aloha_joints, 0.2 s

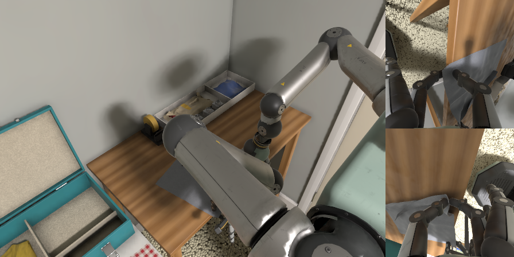R joints 98 37 -120 124 -61 -20 -21, 444 -148 39, 21 6 -98, -95 -24 -21, 0, tips 0 -11 144, 23 78 145, 0 6 144, -23 78 145. L joints 96 -5 -134 127 -75 -46 48, 405 66 10, 56 1 -83, 83 1 56, 8, tips 0 14 145, 23 -100 131, 0 -11 147, -23 -98 133. Torso joints 704. Base. Camera 96 459 886, 53 -49 -69, -70 -71 -3
[1.677, -0.095, -2.342, 2.222, -1.318, -0.803, 0.845, 0.06, 0.000, 0.014, 0.145, 0.023, -0.100, 0.131, 0.000, -0.011, 0.147, -0.023, -0.098, 0.133, 1.711, 0.638, -2.095, 2.172, -1.056, -0.352, -0.366, 0.00, 0.000, -0.011, 0.144, 0.023, 0.078, 0.145, 0.000, 0.006, 0.144, -0.023, 0.078, 0.145, 0.704, 0.000, 0.000, 0.000]

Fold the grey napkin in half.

[1.684, -0.079, -2.334, 2.229, -1.300, -0.795, 0.815, 0.00, 0.000, 0.009, 0.143, 0.023, -0.100, 0.130, 0.000, -0.002, 0.144, -0.023, -0.101, 0.130, 1.711, 0.638, -2.095, 2.172, -1.056, -0.352, -0.366, 0.00, 0.000, -0.003, 0.140, 0.023, 0.077, 0.145, 0.000, -0.004, 0.140, -0.023, 0.078, 0.145, 0.704, 0.000, 0.000, 0.000]
